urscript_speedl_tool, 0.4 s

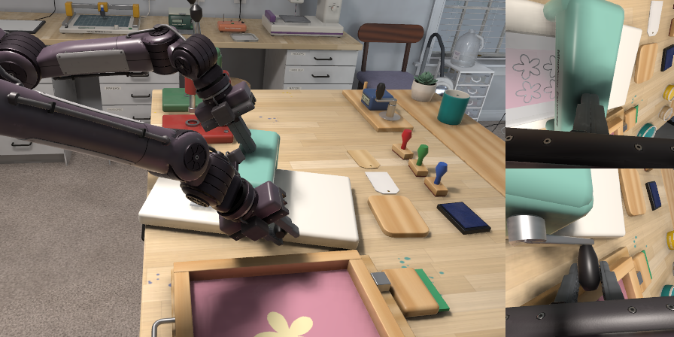R 91 505 631, 65 70 29, 75 -65 -11, 26. L 20 424 812, 54 84 -5, 84 -54 -7, 0. Camera 1475, 3 51 86, 100 -6 0

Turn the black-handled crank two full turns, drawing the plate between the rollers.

speedl(in_tool([0.005, -0.156, -0.024, 0.00, 0.00, 0.00]), a=5) # right
rq_move(210) # right
speedl(in_tool([-0.001, -0.002, -0.003, 0.00, 0.00, 0.00]), a=5) # left
rq_move(243) # left
